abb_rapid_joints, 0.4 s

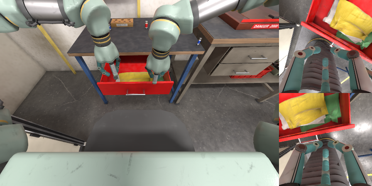R joints 128 20 -119 120 -95 74 19, 427 -88 840, 17 -1 -99, -65 -75 -10, 17, tips 0 -18 146, 14 8 147, -14 8 147. L joints 114 33 -102 112 -102 101 14, 438 114 860, 0 0 -100, 86 -50 0, 32, tips 0 24 146, 21 -12 147, -21 -12 147. Torso joints 161. Base. Head 0 55. Camera 97 -17 1187, 57 1 -82, 0 -100 -1
T_ROB_R: MoveAbsJ [127.7,20.3,-119.4,119.6,-95.3,74.5,18.6], vmax, fine, tool0;
T_ROB_R: g_MoveTo 16.8;
T_ROB_R: Set_thumb [0.0,-17.5,146.2];
T_ROB_R: Set_index [13.6,7.9,146.9];
T_ROB_R: Set_middle [-13.7,8.3,146.8];
T_ROB_L: MoveAbsJ [114.0,33.0,-101.7,111.6,-101.8,100.6,14.3], vmax, fine, tool0;
T_ROB_L: g_MoveTo 32.0;
T_ROB_L: Set_thumb [0.0,24.1,146.5];
T_ROB_L: Set_index [20.7,-11.7,146.7];
T_ROB_L: Set_middle [-20.8,-12.4,146.7];
Set_torso [161.0];
Set_base [0.0,0.0,0.0];
Set_head [-0.1,55.1];

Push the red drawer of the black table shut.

T_ROB_R: MoveAbsJ [125.6,9.7,-122.5,131.4,-122.4,72.1,45.2], vmax, fine, tool0;
T_ROB_R: g_MoveTo 1.5;
T_ROB_R: Set_thumb [0.0,-9.8,146.8];
T_ROB_R: Set_index [6.0,3.5,147.0];
T_ROB_R: Set_middle [-6.1,3.8,146.9];
T_ROB_L: MoveAbsJ [114.0,33.0,-101.7,111.6,-101.8,100.6,14.4], vmax, fine, tool0;
T_ROB_L: g_MoveTo 31.9;
T_ROB_L: Set_thumb [0.0,24.2,146.5];
T_ROB_L: Set_index [20.8,-11.9,146.7];
T_ROB_L: Set_middle [-21.2,-12.3,146.5];
